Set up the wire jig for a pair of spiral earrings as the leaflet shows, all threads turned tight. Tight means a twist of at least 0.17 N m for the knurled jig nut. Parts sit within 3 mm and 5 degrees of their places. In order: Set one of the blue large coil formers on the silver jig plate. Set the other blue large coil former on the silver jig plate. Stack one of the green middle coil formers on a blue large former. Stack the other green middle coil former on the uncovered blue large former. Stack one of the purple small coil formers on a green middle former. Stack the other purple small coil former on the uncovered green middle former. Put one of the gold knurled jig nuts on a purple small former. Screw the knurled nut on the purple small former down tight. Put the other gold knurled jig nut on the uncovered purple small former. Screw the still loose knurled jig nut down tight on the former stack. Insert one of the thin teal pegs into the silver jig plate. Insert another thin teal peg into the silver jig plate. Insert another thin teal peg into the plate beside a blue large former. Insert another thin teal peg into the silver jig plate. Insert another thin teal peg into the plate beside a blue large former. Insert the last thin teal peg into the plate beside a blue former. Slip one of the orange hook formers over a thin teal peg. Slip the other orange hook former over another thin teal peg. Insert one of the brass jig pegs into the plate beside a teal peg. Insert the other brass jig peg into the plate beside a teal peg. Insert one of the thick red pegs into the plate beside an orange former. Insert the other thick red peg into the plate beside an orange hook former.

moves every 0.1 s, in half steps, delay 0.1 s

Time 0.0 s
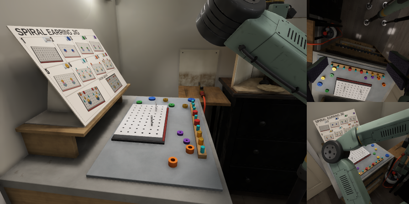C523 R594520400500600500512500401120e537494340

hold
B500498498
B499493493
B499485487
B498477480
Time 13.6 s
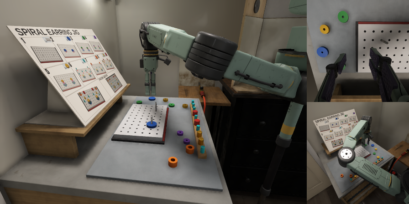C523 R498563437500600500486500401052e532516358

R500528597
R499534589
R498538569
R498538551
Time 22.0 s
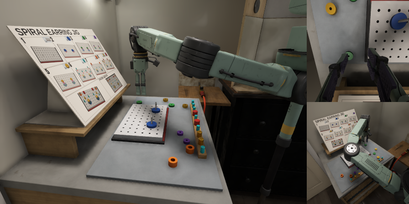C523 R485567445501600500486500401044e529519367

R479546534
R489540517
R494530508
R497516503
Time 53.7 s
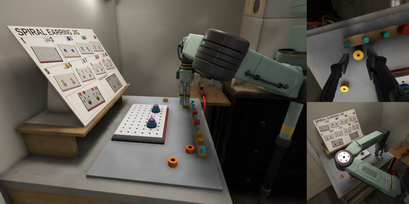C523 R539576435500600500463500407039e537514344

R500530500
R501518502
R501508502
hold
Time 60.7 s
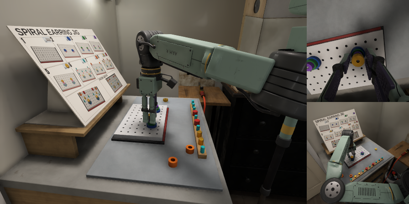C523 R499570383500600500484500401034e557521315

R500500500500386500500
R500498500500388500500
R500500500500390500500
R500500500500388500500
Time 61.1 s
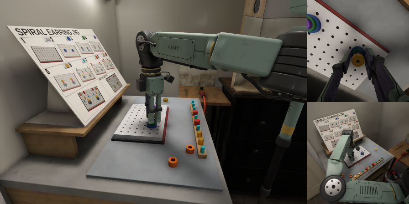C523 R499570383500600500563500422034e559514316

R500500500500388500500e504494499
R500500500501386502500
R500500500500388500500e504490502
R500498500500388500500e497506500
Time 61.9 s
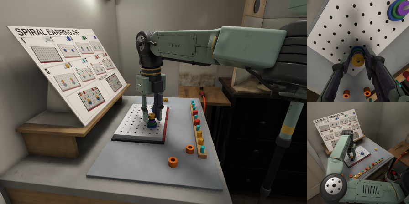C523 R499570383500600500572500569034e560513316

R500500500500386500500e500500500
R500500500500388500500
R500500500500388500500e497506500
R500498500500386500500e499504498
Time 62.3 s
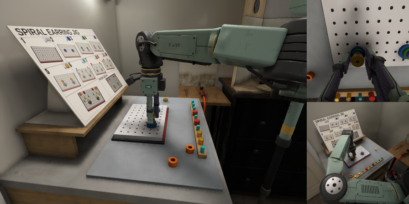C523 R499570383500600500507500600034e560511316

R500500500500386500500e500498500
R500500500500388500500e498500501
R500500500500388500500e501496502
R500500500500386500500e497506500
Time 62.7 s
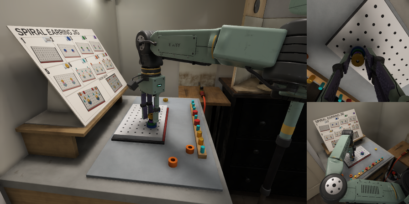C523 R499570383500600500423500564034e560512316

R500500500500388500500e498502501
R500500500500390500500
R500500500500394500500
R500498500500404500500
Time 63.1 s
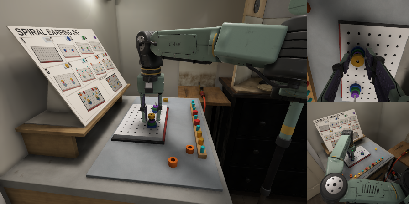C523 R499570383500600500401500487034e561508317

R500500500500442500500e504484505
R500500500
hold
hold
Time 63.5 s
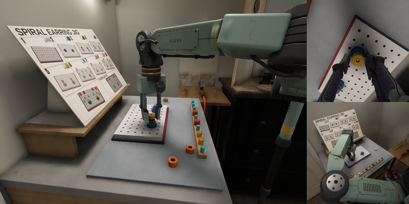C523 R499570383500600500407500462034e561506318

R500500500500500500466
hold
hold
hold
hold
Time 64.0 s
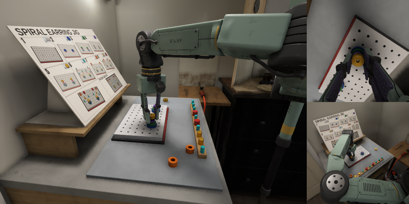C523 R499570383500600500407500462023e561506318

hold
hold
hold
R500500500500508500500
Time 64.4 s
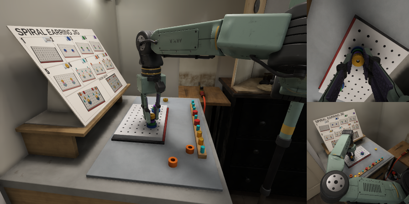C523 R499570383500600500407500462022e561506318

R500500500500544500500
R500500500500582500500
R500500500500602500500
R500500500500608500500
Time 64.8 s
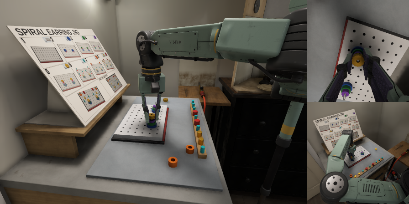C523 R499570383500600500400500493022e561509317

R499500498500614500500e486542493
R500500500500612500500
R498500501500614500500
R498500501500612500500
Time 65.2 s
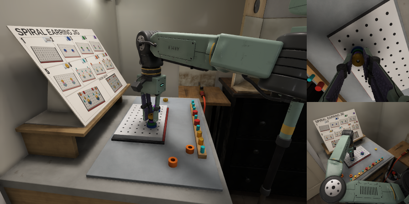C523 R499570383500600500434500575022e558519315

R498500501500612500500
R498500501500614500500
R498500501500614500500
R498500501500614500500e497508500
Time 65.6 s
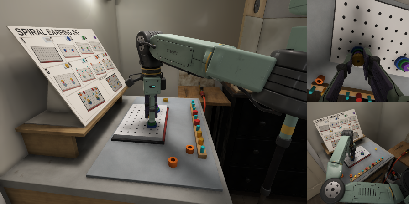C523 R499570383500600500512500599022e556524315

R498500501500614500500e500492503
R498500501500614500500
R498498501500614500500
R498498501500614500500e501490502
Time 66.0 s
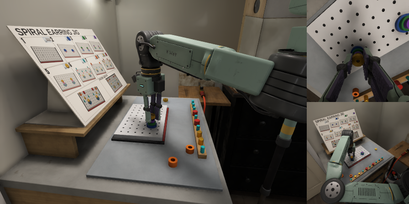C523 R499570383500600500582500558022e556525315

R500498500500612500500
R500498500500612500500
R500498500500614500500e501492502
R501498502500614500500
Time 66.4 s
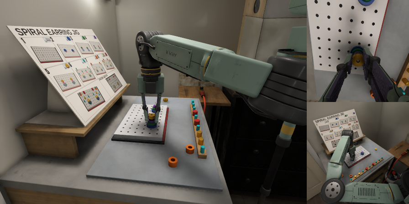C523 R499570383500600500599500489022e556525315

R500498500500614500500
R500498500500614500500e500498500
R500498500500612500500e506486498
R500498500500612500500
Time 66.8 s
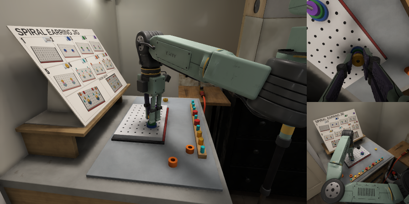C523 R499571383500600500558500418022e556524315

R500498500500612500500
R500498500500612500500
R500498500500608500500
R500498500500592500512
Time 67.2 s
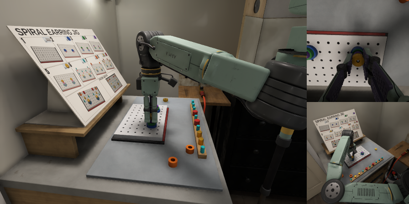C523 R499571383500600500469500405022e555528315

R500498500500554500500
R500498500500520500500
hold
R500500500500492500500
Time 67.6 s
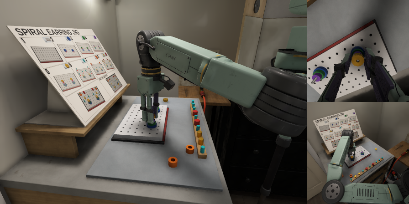C523 R499570383500600500439500421034e555529315

R500500500500456500500
R500500500500416500500e514454498
R500500500500394500500e518438500
R502500499500388500500
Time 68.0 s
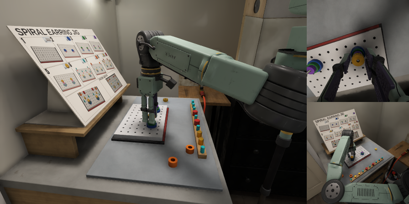C523 R499570383500600500466500406034e556525315

R500500500502386499500
R500500500502386499500
R499500498500386500500e505480503
R500500500500386500500
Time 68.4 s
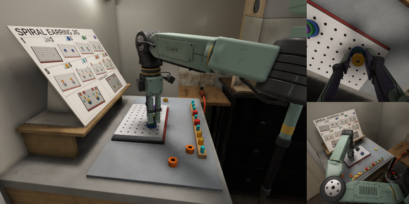C523 R499570383500600500556500417034e558516315

R500500500500386500500
R500498500500386500500
R500500500500388500500e505484503
R500500500500388500500e499506498
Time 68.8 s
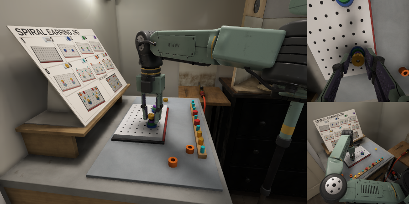C523 R499570383500600500597500476034e560511316

R500500500500388500500e497510497
R500500500500386500500e500500500
R500500500498388501500e499504498
R500500500500388500500
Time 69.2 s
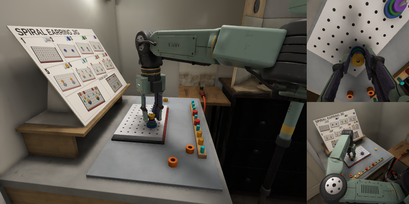C523 R499570383500600500577500564034e560512316

R500500500500386500500e500500500
R500500500500388500500e500502500
R501500502500386500500e500500500
R500500500500386500500e499504498
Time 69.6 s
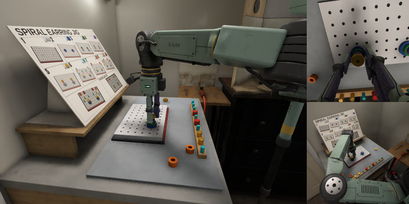C523 R499570383500600500515500599034e560512316

R500500500500388500500
R500500500500388500500e497506500
R500498500500386500500e498502501
R500500500500388500500e501496502
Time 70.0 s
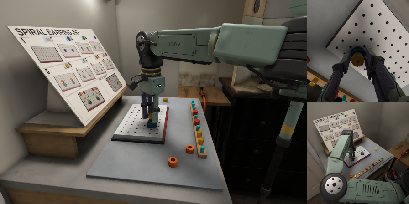C523 R499570383500600500436500577034e560512316

R499500498500386500500e498502501
R500500500500388500500
R500502500500394500500e505480506
R500500500500404500500
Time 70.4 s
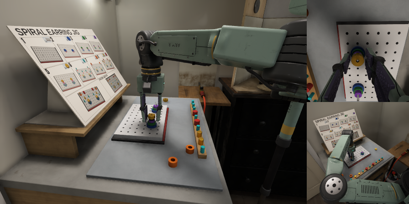C523 R498570383500600500400500505034e560511316

R500500500500440500500
R500500500500478500500
hold
hold
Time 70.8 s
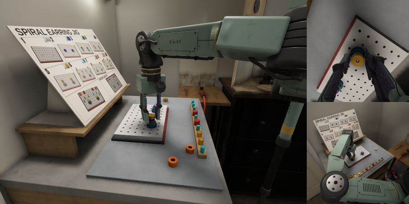C523 R499570383500600500409500459034e561507317

R500498500500502500466
hold
R500500500
hold
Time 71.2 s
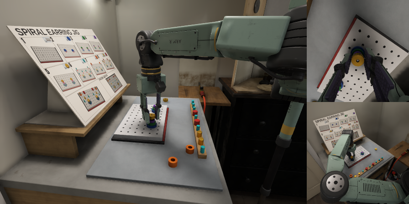C523 R499570383500600500408500460023e561507317

hold
hold
hold
hold
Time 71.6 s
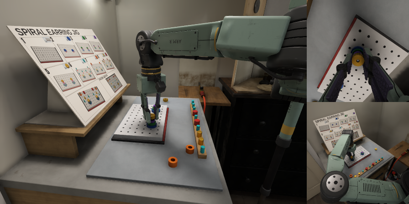C523 R499570383500600500408500460022e561507317

R500500500500506500500
R500500500500544500500
R500500500500586500500
R499500498500604500500
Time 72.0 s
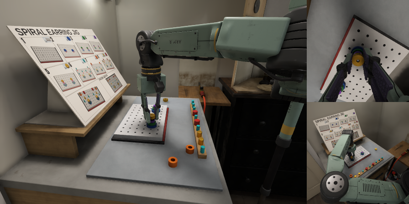C523 R499570383500600500402500481022e560510317

R499500498500610500500
R499500498500612500500e488540492
R500500500500612500500
R498500501500612500500
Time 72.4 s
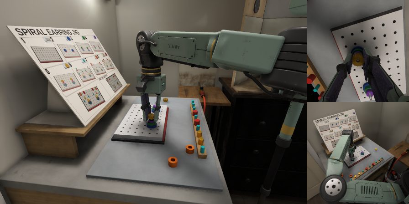C523 R499570383500600500419500559022e558518315

R498500501500614500500
R498500501500612500500
R498500501500612500500
R498500501500614500500
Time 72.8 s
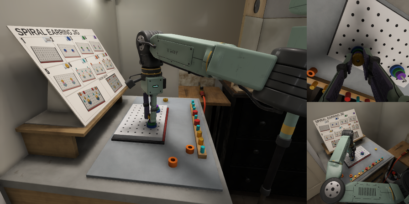C523 R499570383500600500478500598022e557522315

R498500501500614500500e500500500
R498500501500614500500
R498500501500614500500
R498500501500614500500e501492502
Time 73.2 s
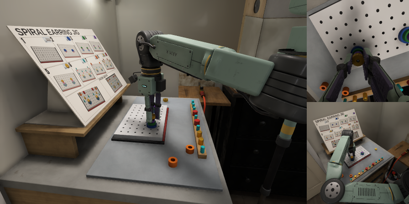C523 R499570383500600500566500575022e556525315

R498500501500612500500
R498500501500614500500e498500501
R500500500500612500500
R501500502500616500500e503490500
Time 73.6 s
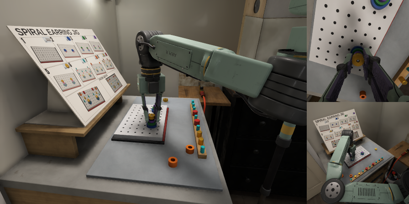C523 R499570383500600500600500501022e556525315

R501500502500614500500
R501500502500612500500
R500500500500614500500e501492502
R500500500500614500500
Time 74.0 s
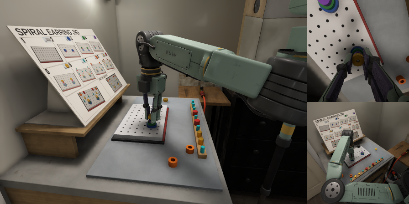C523 R499570383500600500568500426022e556524315

R500500500500614500500
R500500500500612500500e500498500
R500500500500612500500e504482502
R500498500500606500500
